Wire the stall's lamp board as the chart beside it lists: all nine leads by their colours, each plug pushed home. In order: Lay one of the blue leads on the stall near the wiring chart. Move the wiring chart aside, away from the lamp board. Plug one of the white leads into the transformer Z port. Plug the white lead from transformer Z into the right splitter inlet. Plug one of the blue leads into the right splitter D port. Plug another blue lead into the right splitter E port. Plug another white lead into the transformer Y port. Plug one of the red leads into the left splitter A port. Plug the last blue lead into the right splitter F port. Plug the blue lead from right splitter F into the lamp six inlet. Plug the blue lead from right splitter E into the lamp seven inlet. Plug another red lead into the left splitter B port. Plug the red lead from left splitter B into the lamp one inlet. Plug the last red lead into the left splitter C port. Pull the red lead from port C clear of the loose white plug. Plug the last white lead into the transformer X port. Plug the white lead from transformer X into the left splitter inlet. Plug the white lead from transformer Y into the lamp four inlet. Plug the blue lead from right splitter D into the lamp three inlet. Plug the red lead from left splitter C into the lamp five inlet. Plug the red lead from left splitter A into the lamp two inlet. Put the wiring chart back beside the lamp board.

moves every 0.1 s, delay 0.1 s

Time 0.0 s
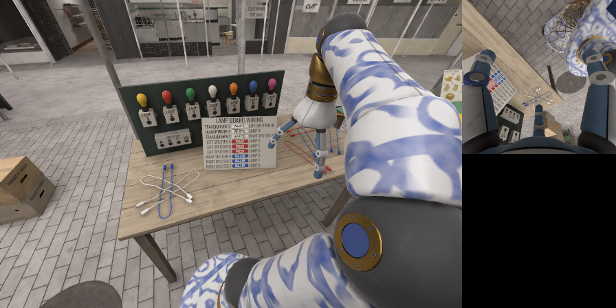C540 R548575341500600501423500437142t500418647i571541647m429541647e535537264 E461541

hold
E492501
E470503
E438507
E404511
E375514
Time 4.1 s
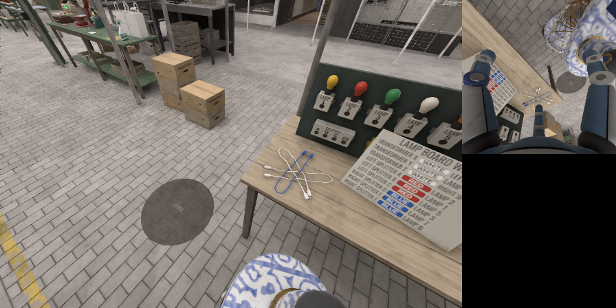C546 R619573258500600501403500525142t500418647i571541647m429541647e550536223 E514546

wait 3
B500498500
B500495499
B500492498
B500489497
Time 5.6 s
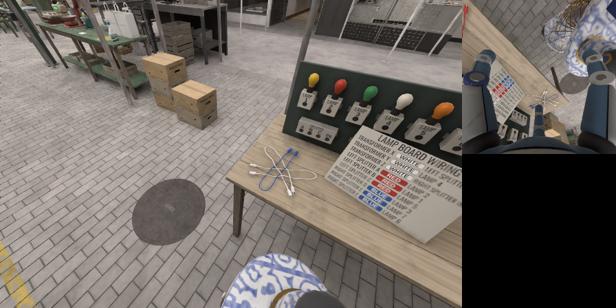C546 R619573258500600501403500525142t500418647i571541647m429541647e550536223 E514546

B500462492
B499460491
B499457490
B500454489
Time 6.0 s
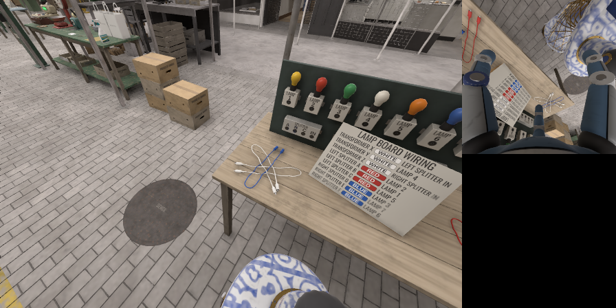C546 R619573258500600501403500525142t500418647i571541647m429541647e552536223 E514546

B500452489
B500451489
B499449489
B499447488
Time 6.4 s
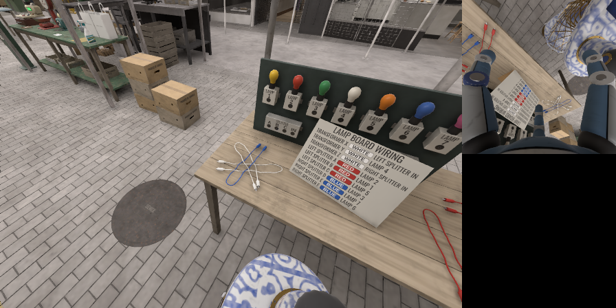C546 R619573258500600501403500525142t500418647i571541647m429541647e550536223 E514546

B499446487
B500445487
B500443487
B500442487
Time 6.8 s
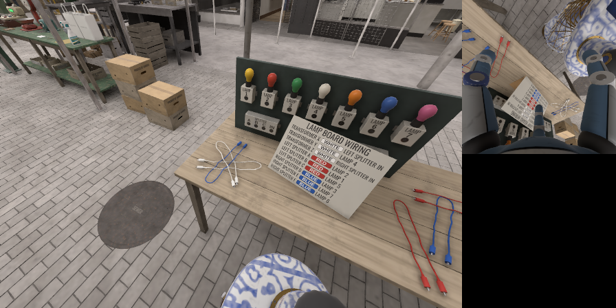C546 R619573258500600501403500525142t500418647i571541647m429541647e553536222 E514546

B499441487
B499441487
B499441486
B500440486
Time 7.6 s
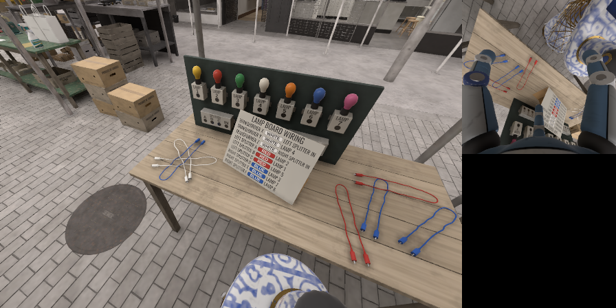C546 R619573258500600501403500525142t500418647i571541647m429541647e550536223 E514546

B500441487
B500442487
B499443487
B499444487
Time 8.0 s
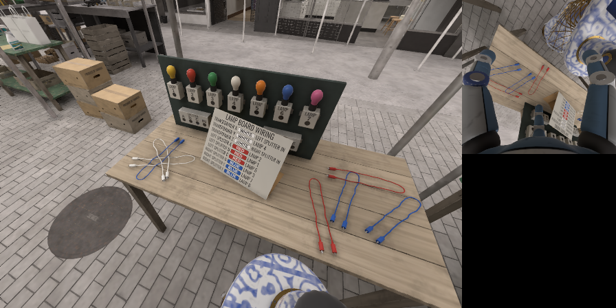C546 R619573258500600501403500525142t500418647i571541647m429541647e552536222 E514546

B499445487
B500447488
B500449488
B500450489
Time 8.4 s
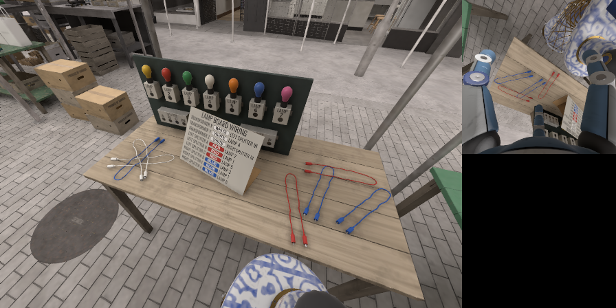C546 R619573258500600501403500525142t500418647i571541647m429541647e552536223 E514546

B499452489
B499454489
B500456490
B500458491
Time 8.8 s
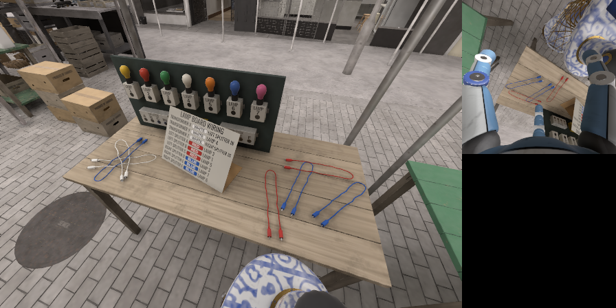C546 R619573258500600501403500525142t500418647i571541647m429541647e550536223 E514546

B500461491
B500464492
B500467492
B500469493
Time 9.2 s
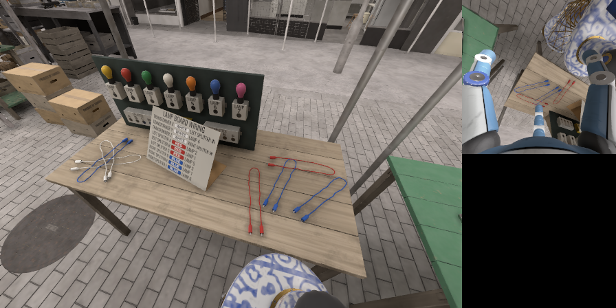C546 R619573258500600501403500525142t500418647i571541647m429541647e551536223 E514546

B500472494
B500475494
B499478495
B500481496
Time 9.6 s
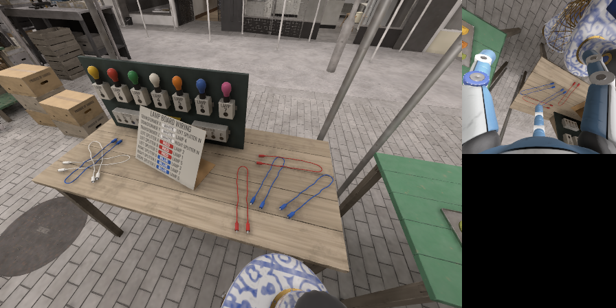C546 R619573258500600501403500525142t500418647i571541647m429541647e551536223 E514546

B500484496
B500487497
B500490498
B500494499
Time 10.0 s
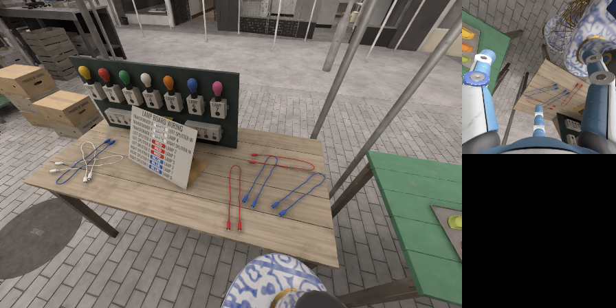C546 R619573258500600501403500525142t500418647i571541647m429541647e550536223 E514546

hold
hold
hold
hold
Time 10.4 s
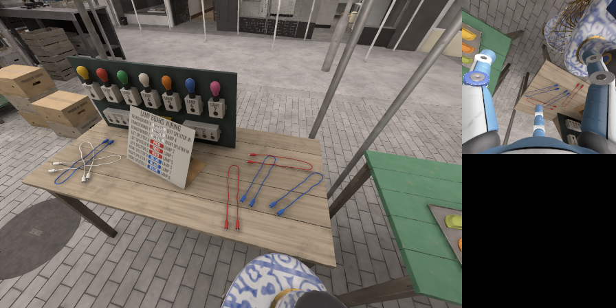C546 R619573258500600501403500525142t500418647i571541647m429541647e550536223 E514546

hold
hold
R500498500
R500493500e500493500
R500485500e500485500
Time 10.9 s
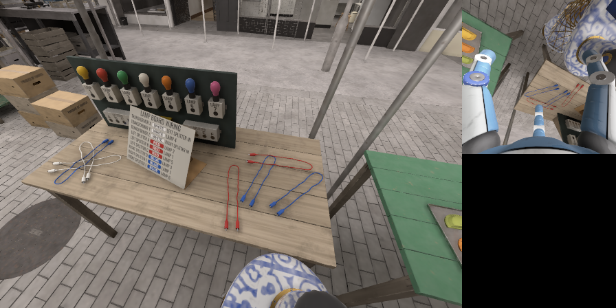C546 R619573258500600501403500525142t500418647i571541647m429541647e550536223 E514546

R500481500e500479499
R500483500e500481499
R500489500e500488500
hold
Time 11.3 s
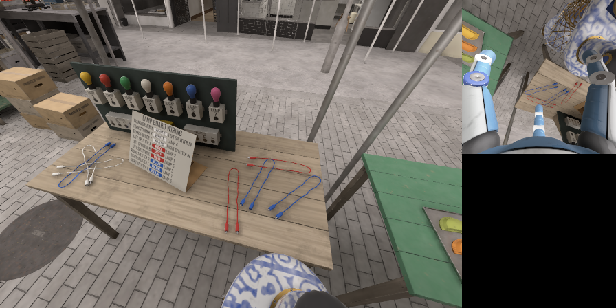C546 R619573258500600501403500525142t500418647i571541647m429541647e549536223 E514546

hold
hold
R500499500t500506500i495497500m505497500
Rt500512500i490494500m510494500
R500499500t500511500i490494500m510494500
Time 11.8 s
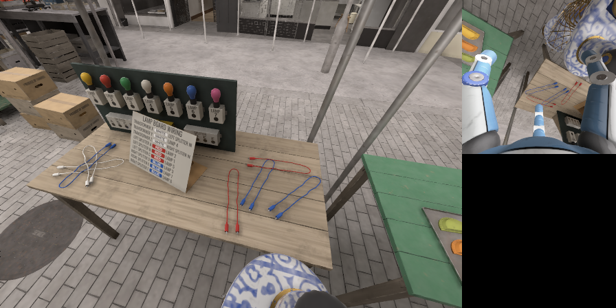C546 R619573258500600501403500525135t500424647i565538647m435538647e549536223 E514546

Rt500509499i491495499m509495499
Rt500506500i491495500m509495500
Rt500505500i490495500m510495500
Rt500506500i490494500m510494500
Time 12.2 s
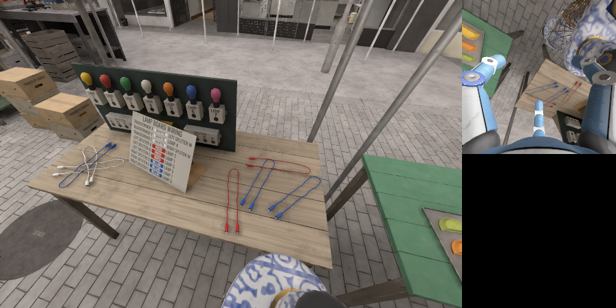C546 R619573258500600501403500525110t500435647i554531647m446531647e550536223 E514546

Rt500507500i490494500m510494500
Rt500508500i490494500m510494500
R500499502t500508500i490494500m510494500
R501497505498499498500t500508500i490494500m510494500
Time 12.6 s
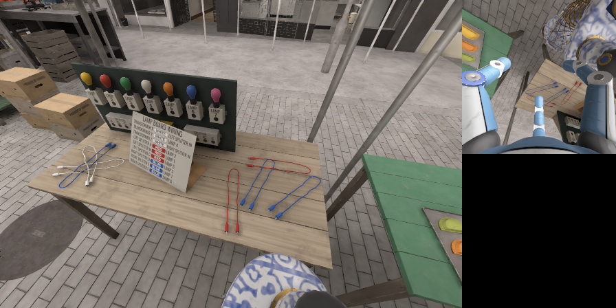C546 R619573258500600501403500525086t500444647i542524647m458524647e550536224 E514546

R503495512495499495500t500508500i490494500m510494500
R505493520491498492500t500508500i489494500m511494500e497494522
R508492529488497490500t500510500i489494500m511494500e496492533
R510493539486495488500t500512500i490494500m510494500e498492540
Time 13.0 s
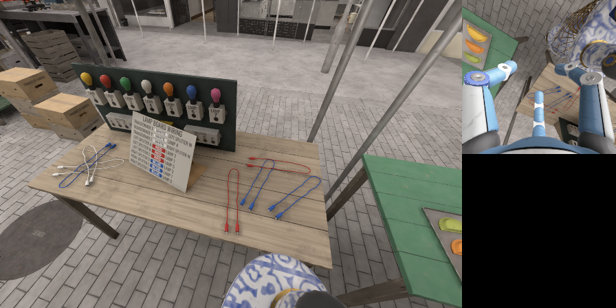C546 R621570265511599489403513521060t500454647i529517647m471517647e549533232 E514546

R512496548484492487500t500512500i495497500m505497500e500493545
R515501558482490486500t500512500i496498500m504498500e503496552
R517510568481488486500t500512500
R518522576481485487500t500505498i491495497m509495497
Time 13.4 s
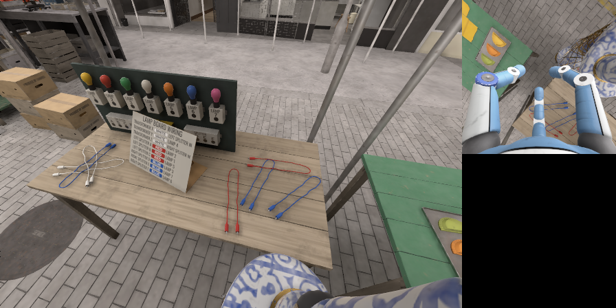C546 R628570288532589468406534502040t500470647i523514647m477514647e551532254 E514546

R518536582482482490500t500500499i499499500m501499500e519511562
R518551586484480493500t500503499i497498499m503498499e527518561
R517568586487479497500t500512497i489494495m510494495e534524558
R511582584490477501500t500520493i480488488m520488488e537530554
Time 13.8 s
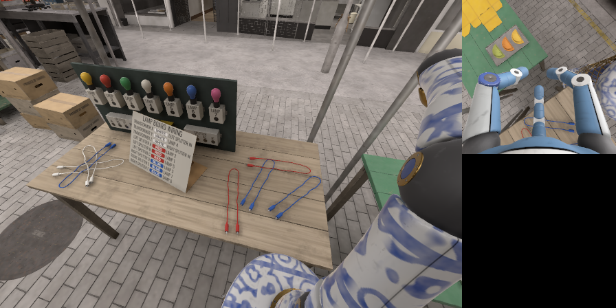C546 R636589323550576458414540468027t500475645i517510645m483510645e561539280 E514546

R504594579494477505500t500498502i505503502m495503502e541536548
R497600572498478509500t500492504e544542540
R489601565503480513500e546545531
R481596557507483517500e546547522
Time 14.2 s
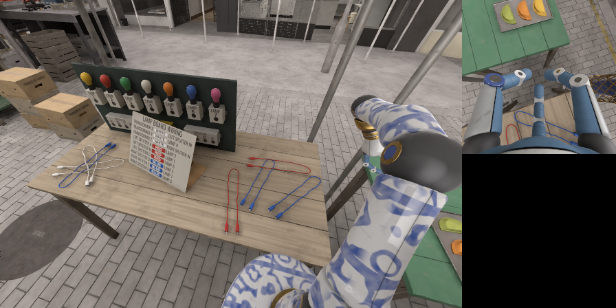C546 R635629354552580469424527441031t500475646i520512646m480512646e579557299 E514546

R476587550511486519500e545547513
R474575545514490519500e543547506
R474562540516493519500e540545500
R476548535517496518500e536542495
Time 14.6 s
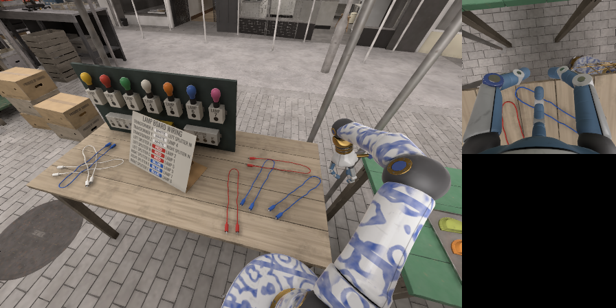C546 R624662374532594489427517434035t500475647i522513647m478513647e596577304 E514546

R481535530517499517500e532538491
R486524526515501515500e527536490
R491516521513502513500e522531490
R494510516511502510500e517524490
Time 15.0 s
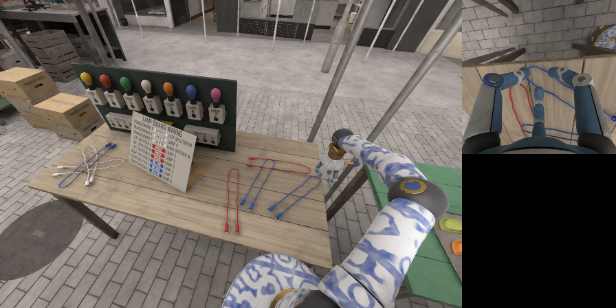C546 R617675386509599510423514438035t500475647i522513647m478513647e607593301 E514546

R497505512509502507500e512517492
R499503507506502504500
R500501503503501502500
hold
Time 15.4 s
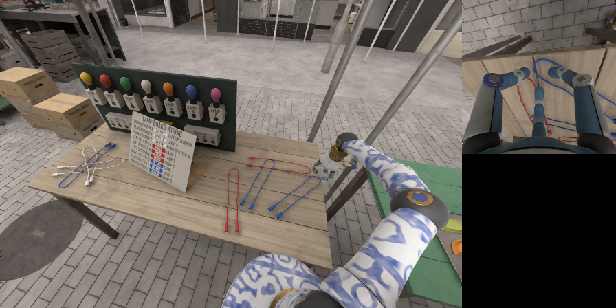C546 R616676389504598517421514440035t500475647i522513647m478513647e610597299 E514546

hold
hold
R501509503500493499500t500501499i498499499m502499499
R503518506499487498500t500506498i493496497m507496497
R504522508499484497500t500502500i498499500m502499500
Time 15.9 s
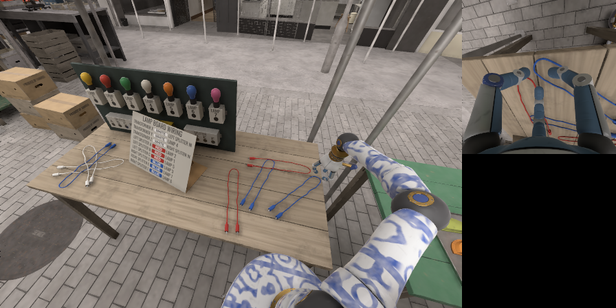C545 R616678390504598517425514435033t500475646i521512646m479512646e610600301 E514546

R504521507500485497500t500504499i495497498m505497498
R503519505500491498500t500499501i502501501m498501501
R502517504
R500515502
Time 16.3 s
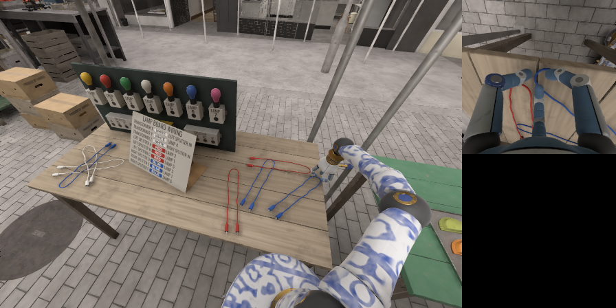C546 R618687392504599516438515423026t500478646i518510645m482511645e609606304 E514546

R499512501501500500500
R499512501t500504500i504502502m503498500
Ri505503503
Rt500505500i506504504
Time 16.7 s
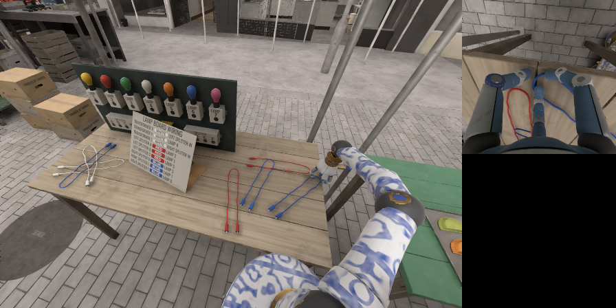C545 R618689393505599516438516423026t500479646i518510643m481511646e609607305 E514546

Rt500505500i506504504m503498500
Rt500504500i506505504m503499501
Rt500505500i506505504m503499501
Rt500505500i507505504m503498500
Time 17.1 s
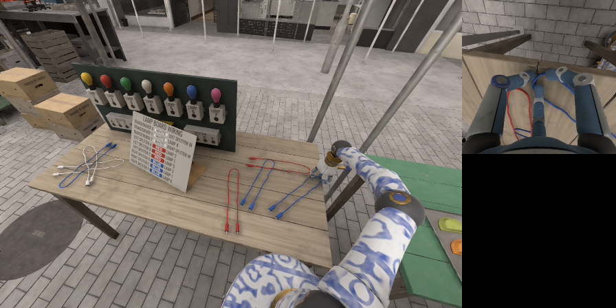C545 R618688393505599516438516423020t500485646i519510642m484509646e609606305 E514546

Rt500505500m504498500
Rt500505500
Rt500505500m503498501
Rt500505500i507505505m503498501
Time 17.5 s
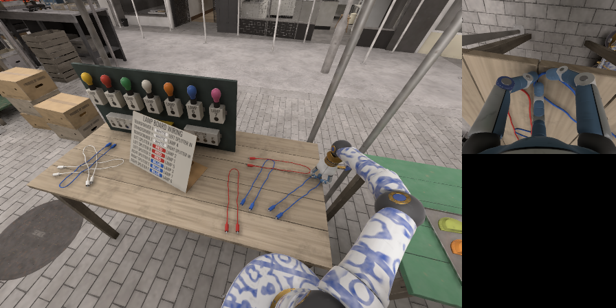C545 R618688393504599516438516423015t500490647i520510642m488507646e609607305 E514546

Rt500506500m503498501
Rt500507499m504498500
Rt500508499m504497500
Rt500504498m505497500
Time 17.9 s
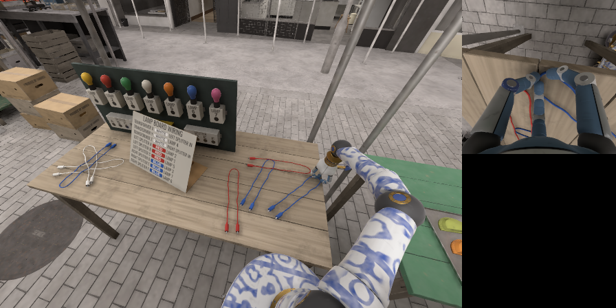C545 R618688393504599517438516423012t500494648i521510642m490506647e609606305 E514546

Ri506505504
Rm506496499
hold
Rm506496499
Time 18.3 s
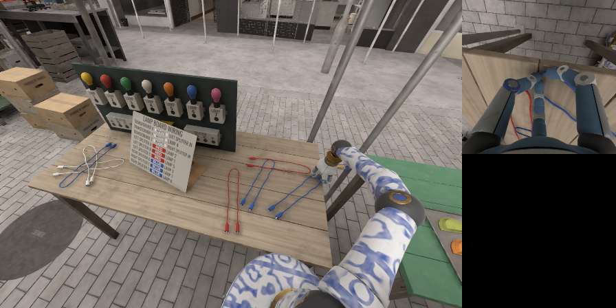C545 R618688393504598517438516423010t500495648i522510643m492505647e609606305 E514546

hold
Rm506497499
Rm506497499
Rt500505498i502504503m505497497
Rt500511494i495500500m512493492
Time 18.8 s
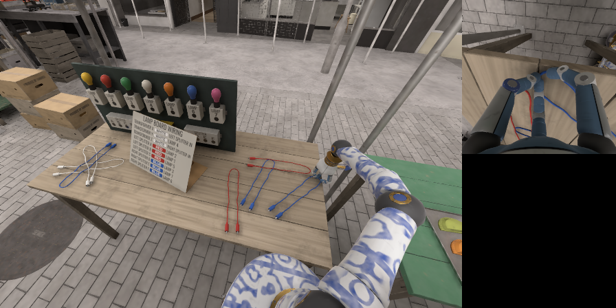C545 R618688393504598517438516423008t500495648i522510643m494503648e609606305 E514546

Rt500516491i488496497m519489487
Rt500518489i486494496m521488485
R502507501
R502502501
R501499501
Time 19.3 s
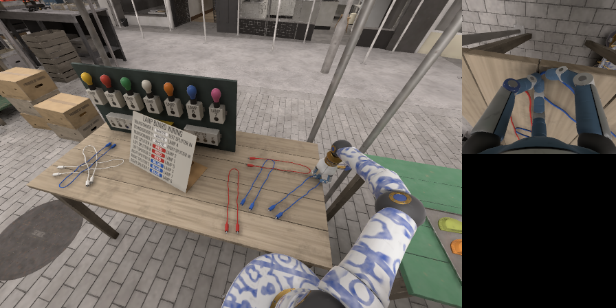C546 R618688393504598517438516423001t500497646i514508641m495506647e609606304 E514546

Rm520485485
R500499499t500516491m520484485
hold
hold
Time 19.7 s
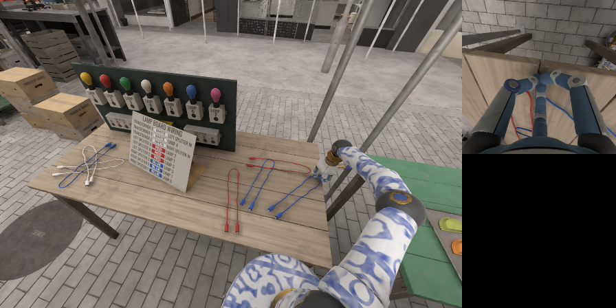C546 R618688393504598517438516423000t500498646i510505640m496507647e609606304 E514546

R491482494498502501500t500516491i497498499m521483485e502490496
R482465488495503501500e501478493
R478455484494504501500
R478456484494504502500t500517490i496498498m521482483
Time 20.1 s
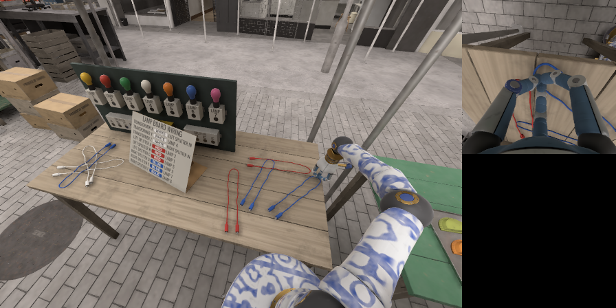C546 R613679390504599513435513425000t500498647i509506640m496508648e609598302 E514546

R478456484493505503500m522482483
R482464487494504502500t500512491m518484485
R490481493t500505495i504502503m510489492
R497495498t500499498i510506505m504493496
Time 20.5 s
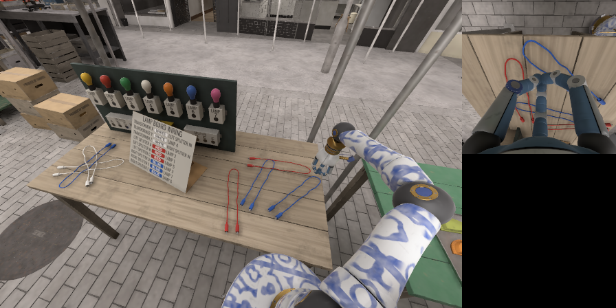C546 R606663384503600506431506428000t500498647i509506640m497508648e607589300 E514546

R500500500499500501500m503494497
Ri507504502
Rt500502498m504496497
Rt500502498m504497497
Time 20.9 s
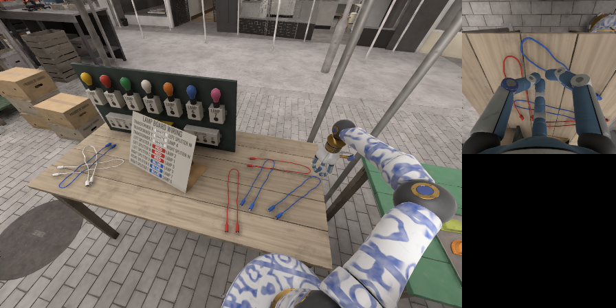C546 R605663383502600505431505428007t500494647i519511645m495505647e607589300 E514546

R500499500t500494500i501501501m497502499
R500498500t500484500i502501501m487508500
Rt500481500i503501502m482510500
Rt500484500i502501501
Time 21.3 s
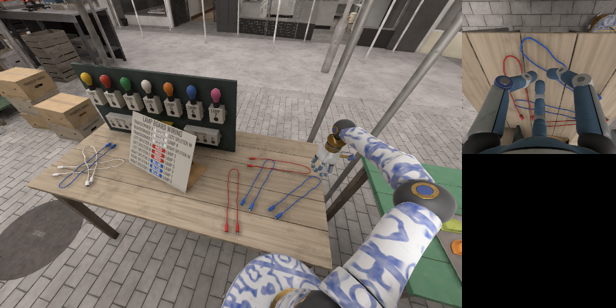C546 R605663383502600505431505428025t500480646i521512646m486510647e607589300 E514546

Rt500492500m491504500
hold
Rt500501500m499500500
R499501499500502500500t500501500m500499500
R497503497498506501500
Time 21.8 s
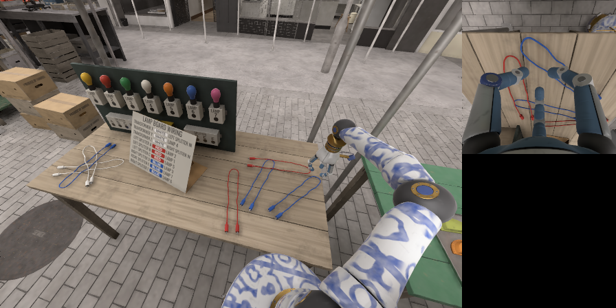C546 R605663383502600505430505428037t500473646i522513647m477514647e607589300 E514546

R495506494497512503500
R492508491495517504500t500501500m501499500
R490510488493523505500
R487512486491528505500
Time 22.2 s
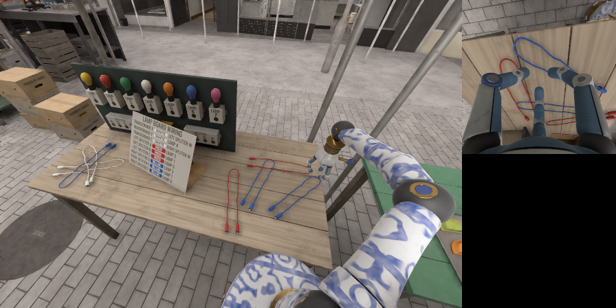C546 R603665381498600500418498443036t500474646i522513647m477513647e606589301 E514546

R485513484489533505500
R483513482486537504500
R481513480484541504500
R480512479482544502500
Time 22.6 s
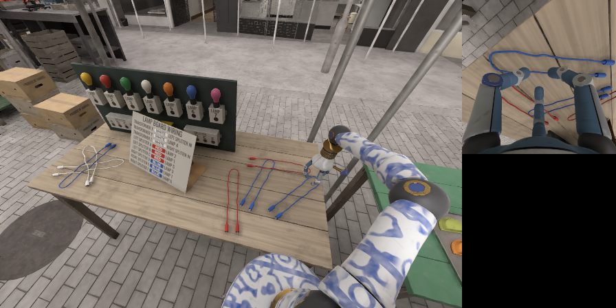C546 R596671373488598487401487491035t500474646i522513647m478513647e605590303 E514546

R480511478479547501500
R480509478477548499500
R480508479475549497500
R480506480473549495500
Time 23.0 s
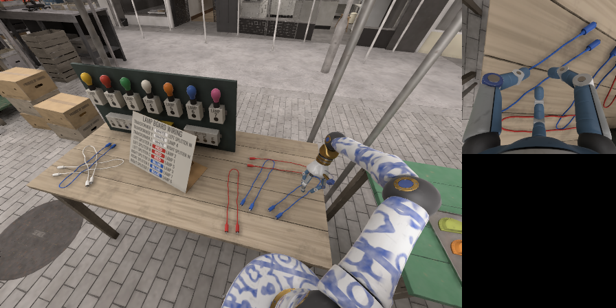C546 R586676362472591470424498566035t500474646i522513647m478513647e603590305 E514546

R480504481471547493500
R482502483471545492500
R483500485471543491500e496503505
R485499487471540491500e497504504
